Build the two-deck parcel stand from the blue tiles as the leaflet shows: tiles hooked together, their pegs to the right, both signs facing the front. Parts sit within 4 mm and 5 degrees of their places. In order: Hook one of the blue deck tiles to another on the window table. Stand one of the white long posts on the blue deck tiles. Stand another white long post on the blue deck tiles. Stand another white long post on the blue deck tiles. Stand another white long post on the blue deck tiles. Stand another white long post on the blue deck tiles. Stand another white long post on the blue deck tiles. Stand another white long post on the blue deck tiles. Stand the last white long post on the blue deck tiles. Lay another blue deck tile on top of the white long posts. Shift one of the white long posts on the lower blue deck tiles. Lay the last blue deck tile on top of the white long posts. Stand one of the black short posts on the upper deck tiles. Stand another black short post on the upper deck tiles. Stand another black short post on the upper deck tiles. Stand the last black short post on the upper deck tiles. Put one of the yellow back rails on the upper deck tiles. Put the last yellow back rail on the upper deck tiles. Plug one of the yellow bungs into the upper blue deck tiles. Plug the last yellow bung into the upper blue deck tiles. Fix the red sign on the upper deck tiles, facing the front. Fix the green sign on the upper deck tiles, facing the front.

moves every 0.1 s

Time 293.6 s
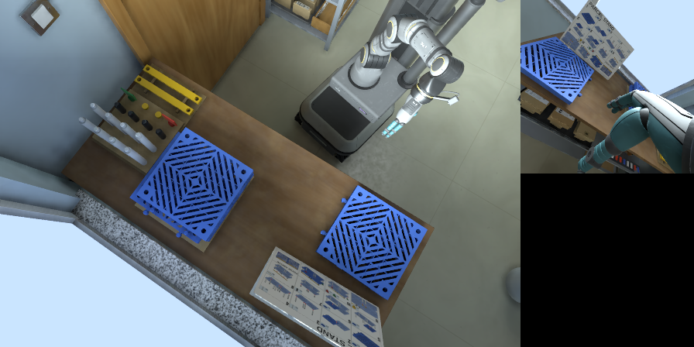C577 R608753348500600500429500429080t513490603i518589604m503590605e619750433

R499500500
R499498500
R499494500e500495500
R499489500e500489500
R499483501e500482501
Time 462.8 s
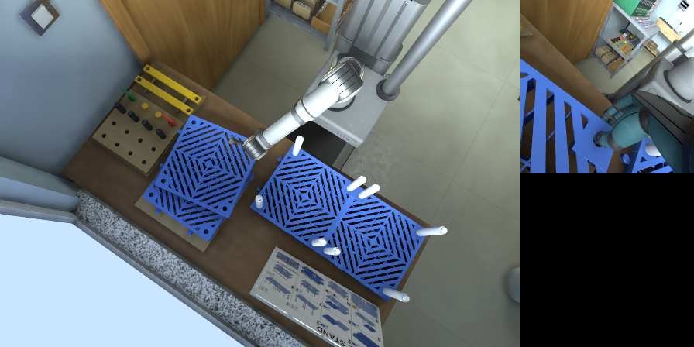C577 R495798347478597488545521587015t512524605i517552605m504554606e555707360

R502487505t500499500i500503500m500503500
R501476507498500500500t500498500i500503500m500503500
R495477514491499503500t500491499i500509500m500508499
R486488521482497507500t500486499i500514500m500512499
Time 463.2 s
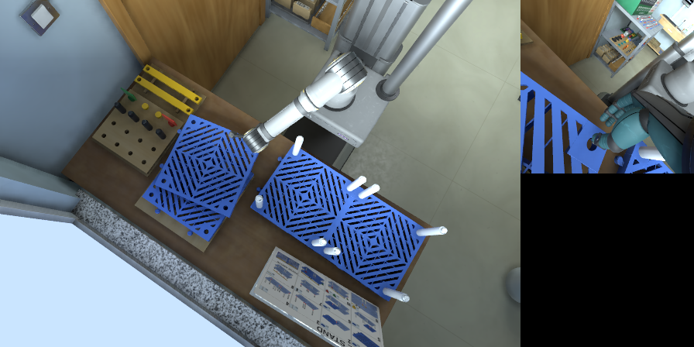C577 R495791349476596483544527586026t512520604i517558605m504559605e556703365

R476503529471495512500t500488500
R469511533462494514500m500507500
R468514534459493515500
R468513533460494515500
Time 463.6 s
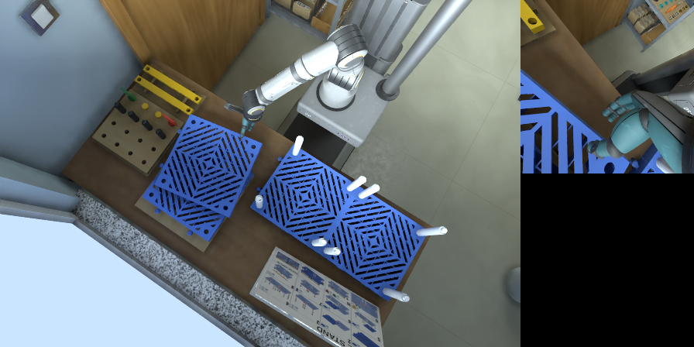C577 R485794359466575443532566568045t512510604i518568605m503568605e556696380

R469513531462494515500
R468515530462495515500
R468515522462495516500
R472514507462497517500
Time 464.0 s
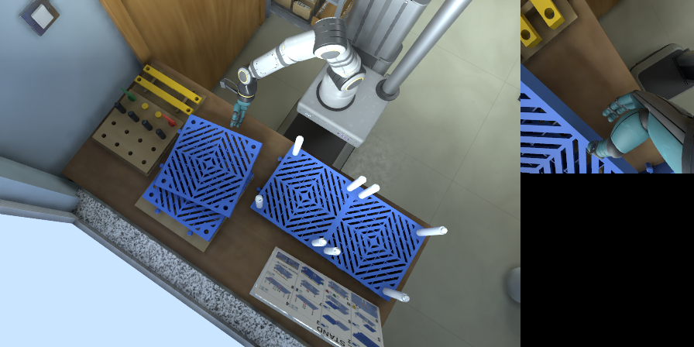C577 R474798366462536415516593533045t512510605i518568605m503568605e546698387

R476510489466499517500
R480507475473500514500
R481504467481500510500
R483502464488500506500
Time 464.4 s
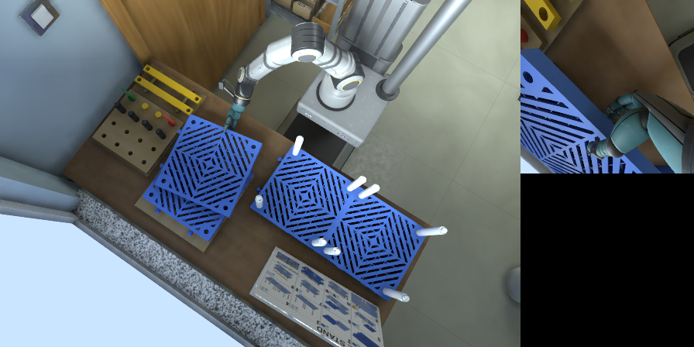C577 R467799358459503409501600503045t512510605i518568605m503568605e532706389

R486501469493500503500
R492500480
hold
hold
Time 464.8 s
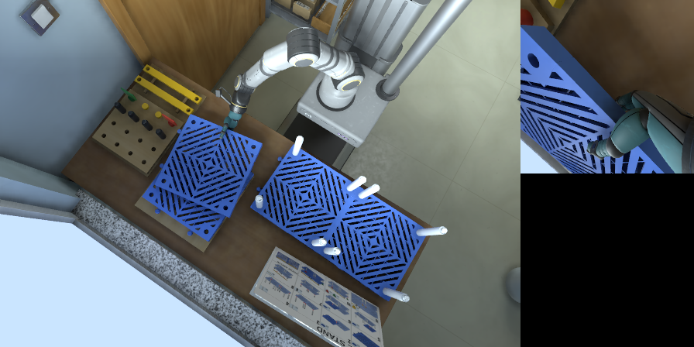C577 R464799352459499409499600499045t512510605i518568605m503568605e529709387

hold
Rt501505500i500495500m500495500
Rt502518500i501491501m500489501
Rt503526497i501481496m500482494
Rt503527495i500481495m500482493
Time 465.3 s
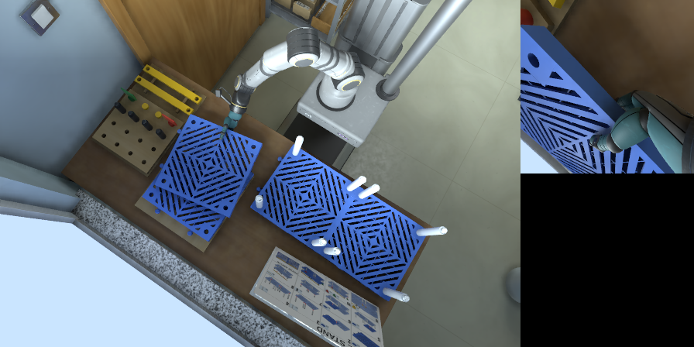C577 R464799352459499409499600499024t514522605i518560605m503559605e529709387

Rt504528492i499482494m500483492
Rt504532488i499482493m501483491
Rt503532488
Rt502533487
Rm500484492
R499500500500500500500
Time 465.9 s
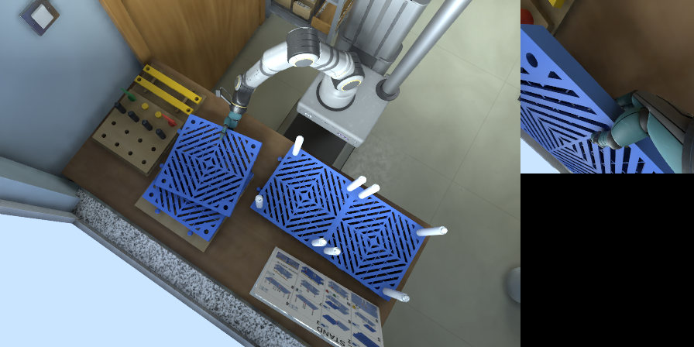C577 R464799352459498409499600498021t514523606i520557604m504557603e529709387

Rt502533487
hold
hold
R500493501497500501500
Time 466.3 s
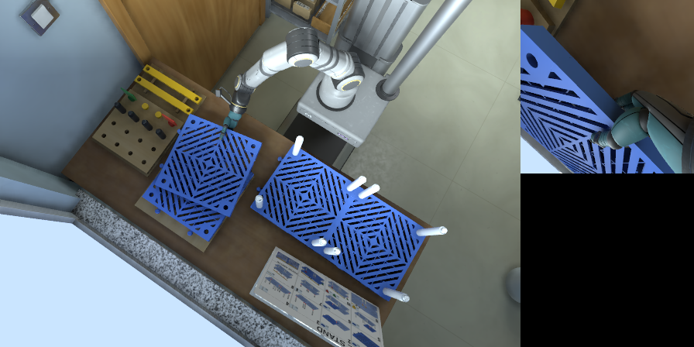C577 R464799352459497409499600498021t514523606i520557604m503557603e529709387

R501485503494499502500
R504472506493500503500
R508462508494502503500
R513449510496505502500
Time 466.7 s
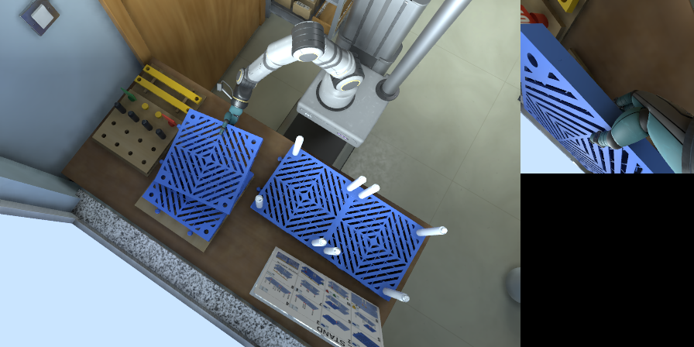C577 R466790354458490410496599491021t515522606i520556603m503556602e533706390

R517439512497506502500
R519434513498507501500
R520433513499507501500
R519434512499508500500
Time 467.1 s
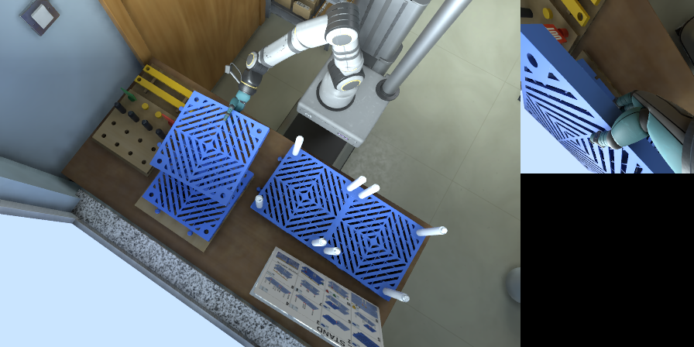C577 R472768359451489414494599490021t515522606i520556603m503556602e554695395

R519437511499507500500
R515446510499506501500
R511458508499505501500
R506475505
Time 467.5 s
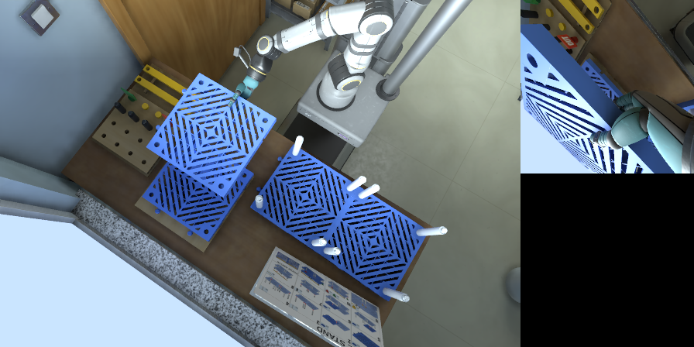C577 R477750363444489418493599491021t515522606i520556603m503556602e575692401

hold
hold
hold
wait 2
R500499499498500501500
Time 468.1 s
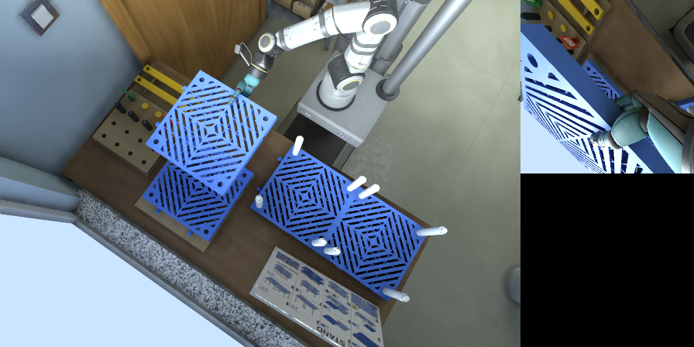C577 R477749363444489418493599491021t515522606i520556603m503556602e578693401

hold
hold
R499499499
hold
hold
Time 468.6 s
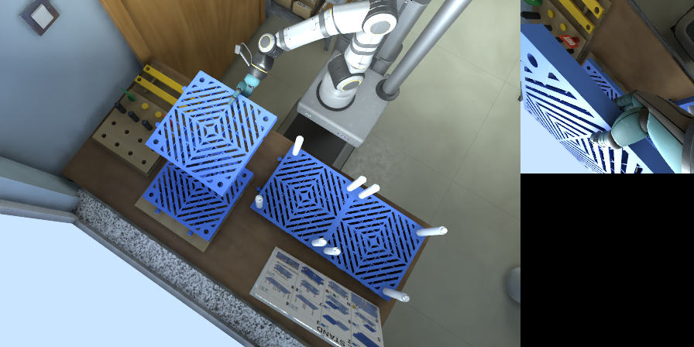C577 R477749363444488418493599490021t515522606i520556603m503556602e578693401

B499502500
B498506500
B495513500
B492520500
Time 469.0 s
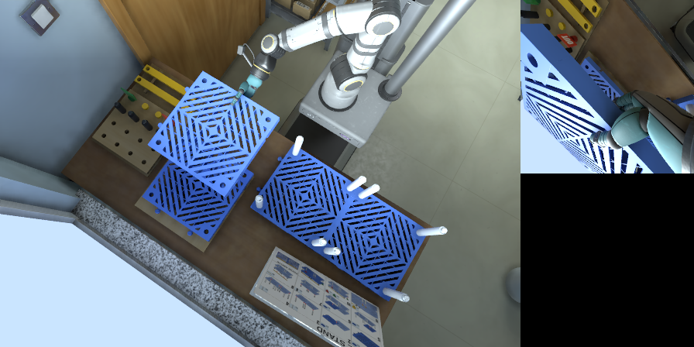C577 R480749362444488418493599490021t515522606i520556603m503556602e580693401

B488526500
B486533500
B483539500
B481545500
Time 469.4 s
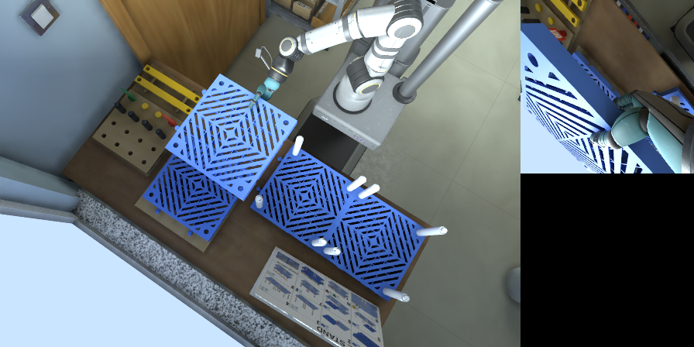C577 R496749359444488418493599490021t515522606i520556603m503556602e594693398

B478550500
B476555500
B474559500
B473563500
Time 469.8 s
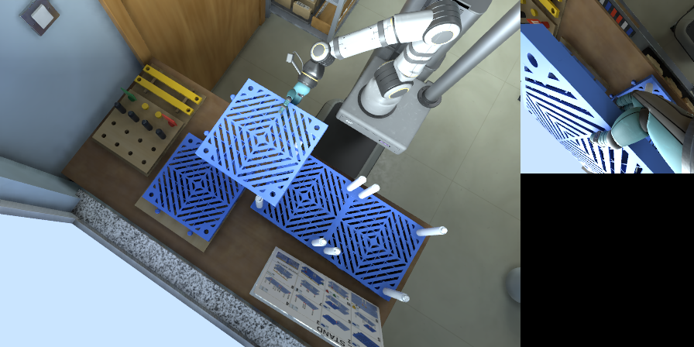C577 R520749355444488418493599490021t515522606i520556603m503556602e617693394

B472566499
B471569499
B470571500
B469571500
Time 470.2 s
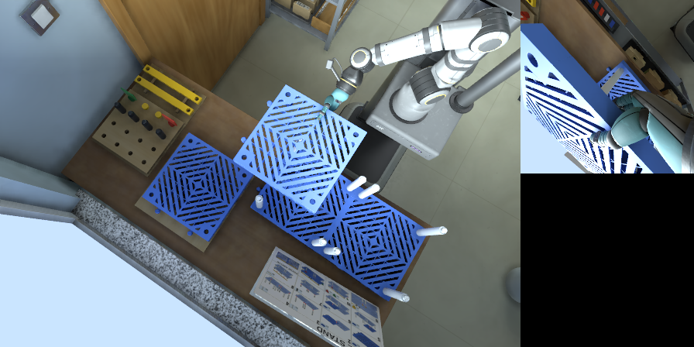C577 R550749349444488418493599490021t515522606i520556603m503556602e646693389

B469571500
B469571500
B470571500
B471569500
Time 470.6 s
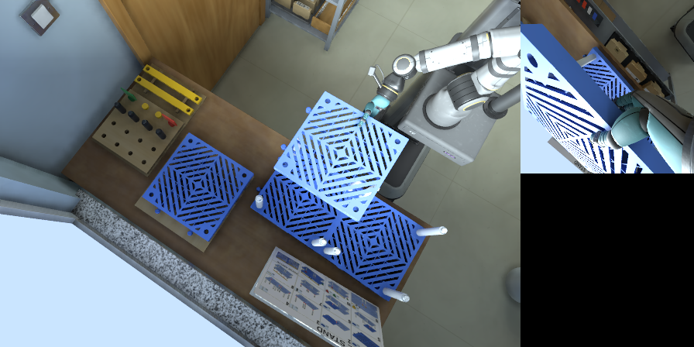C577 R581749344444488418493599490021t515522606i520556603m503556602e677693383

B472566500
B473562500
R499499500 B475558499
B477554499
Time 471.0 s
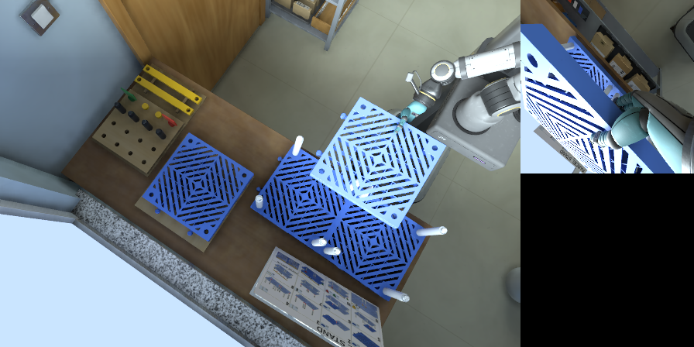C577 R605749340444488418493599490021t515522606i520556603m503556602e704693378

B478550500
B480545500
B483539500
B487532500
